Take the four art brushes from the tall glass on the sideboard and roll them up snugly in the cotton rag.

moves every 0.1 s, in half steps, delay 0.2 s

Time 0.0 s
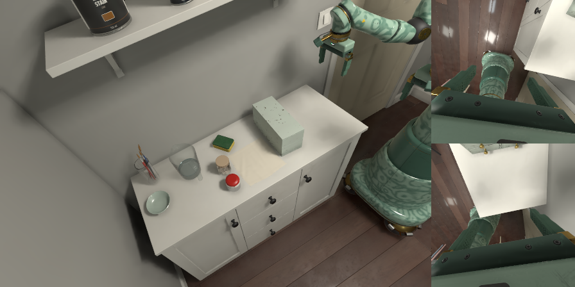C550 R596662462500600500453500588110e662634461 L642660390500600500454500589110e700624352

hold
B500501499
B502502497
B504505494
B506508490
B508510487
L501500498 B510512484
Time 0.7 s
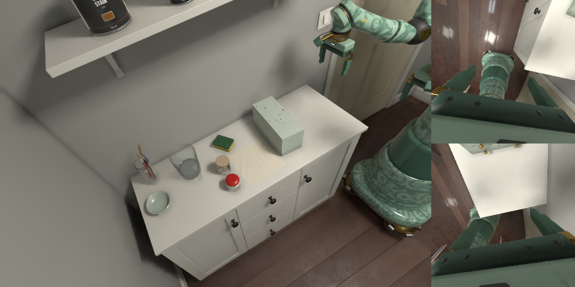C550 R596662462500600500455500589110e662634459 L641660389500600500455500589110e698624350

B511515480
B513518477
B515520474
R501498498 B517522471
B519524468
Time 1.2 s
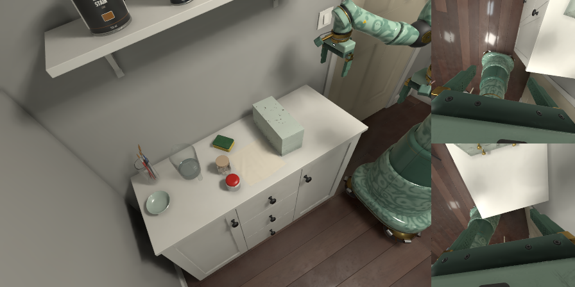C550 R597662460500600500462500592110e663634453 L636660385500600500462500593110e690624341

B521526466
B522528463
B524530461
B526532458
B527534455
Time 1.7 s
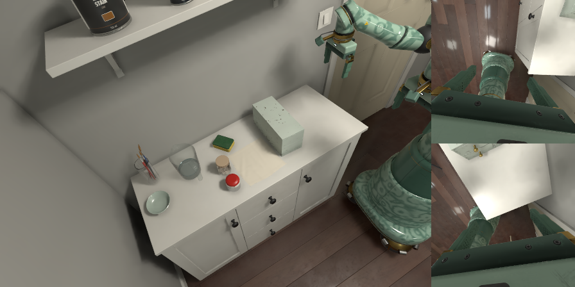C550 R598662458500600500474500597110e663634443 L627660378500600500474500597110e675624328

B528536453
B529537452
B531538450
B532539448
B533540446
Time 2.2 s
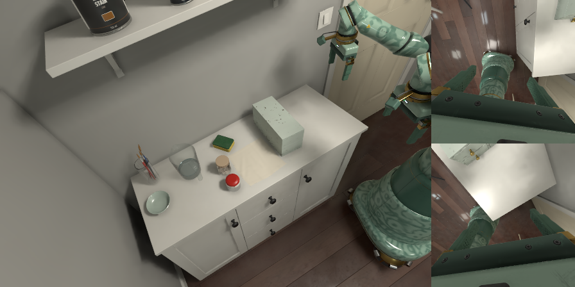C550 R600662455500600500491500600110e660634429 L615660371500600500491500600110e653624313

B533541445
B534542444
B535543444
B536544442
B535543442
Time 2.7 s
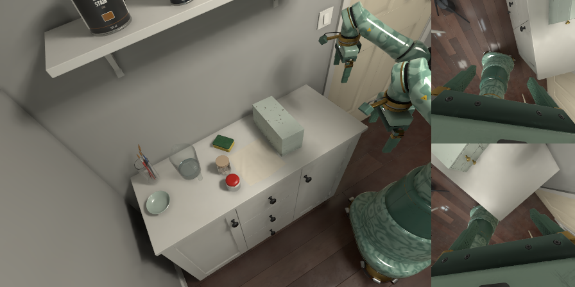C550 R601662451500600500511500599110e655634413 L598660366500600500512500599110e624624302

B536544442
B536544442
B536544441
B536544441
B536543442
